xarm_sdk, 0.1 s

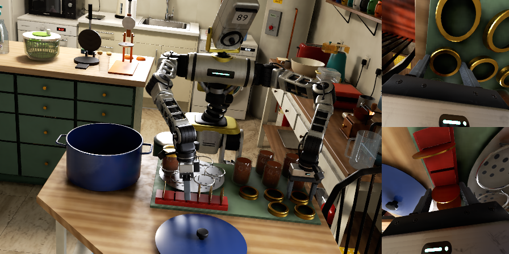R 628 -103 50, 12 15 -98, -99 -1 -12, 64. L 540 315 28, 0 0 -100, 1 -100 0, 72. Base. Camera 1859 -167 817, -92 4 -39, -1 99 12
right.set_servo_cartesian([627.9, -103.2, 49.6, -172.8, 8.5, -88.3])
right.set_gripper_position(498)
left.set_servo_cartesian([540.1, 315.2, 28.1, 180.0, -0.1, 0.3])
left.set_gripper_position(556)
base.move(0.0, 0.0, 0.0)

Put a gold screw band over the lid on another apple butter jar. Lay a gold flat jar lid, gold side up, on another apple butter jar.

right.set_servo_cartesian([627.9, -103.1, 66.6, -172.7, 8.5, -88.3])
right.set_gripper_position(487)
left.set_servo_cartesian([540.1, 315.2, 47.1, 180.0, -0.1, 0.3])
left.set_gripper_position(493)
